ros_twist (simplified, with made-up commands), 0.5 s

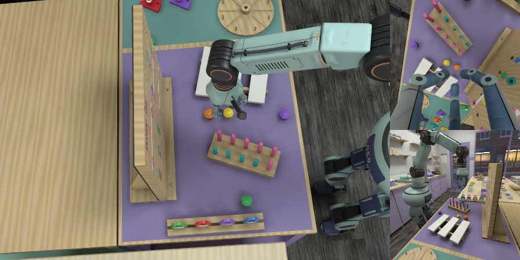R 527 -140 261, -1 0 -100, 100 -10 -1, 26, tips 0 -21 146, 18 10 147, -18 10 147. Base. Camera 573 342 1368, 3 -35 -94, -100 6 -6

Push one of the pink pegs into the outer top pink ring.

twist: {linear: {x: 0.016, y: 0.025, z: -0.131}, angular: {x: -0.02, y: -0.01, z: -1.03}}
gripper: {position: 0.026}
thumb: {thumb_x: 0.000, thumb_y: 0.000, thumb_z: 0.000}
index: {index_x: 0.000, index_y: 0.000, index_z: 0.000}
middle: {middle_x: 0.000, middle_y: 0.000, middle_z: 0.000}
cmd_vel: {linear: {x: 0.000, y: 0.000}, angular: {z: 0.000}}
